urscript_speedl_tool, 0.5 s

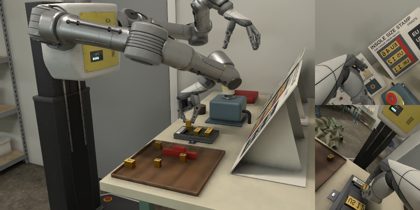R 100 373 1088, 0 100 -1, -88 0 47, 5, tips 16 36 134, 17 65 135, 7 49 67, -11 46 60. L 322 131 1255, 0 100 0, -88 0 47, 104, tips 9 10 133, 25 -112 135, 6 -113 135, -11 -113 131. Base. Camera 435, -1 28 96, 100 4 0

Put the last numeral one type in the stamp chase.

speedl(in_tool([0.001, 0.000, 0.021, 0.00, 0.00, 0.00]), a=5) # right
rq_move(255) # right
set_thumb([0.000, 0.000, 0.000]) # right
set_index([0.000, 0.000, 0.000]) # right
set_middle([0.000, 0.000, 0.000]) # right
set_ring([0.000, 0.000, 0.000]) # right
speedl(in_tool([0.000, 0.000, 0.000, 0.00, 0.00, 0.00]), a=5) # left
rq_move(0) # left
set_thumb([0.000, 0.000, 0.000]) # left
set_index([0.000, 0.000, 0.000]) # left
set_middle([0.000, 0.000, 0.000]) # left
set_ring([0.000, 0.000, 0.000]) # left
set_base([0.000, 0.000, 0.000])
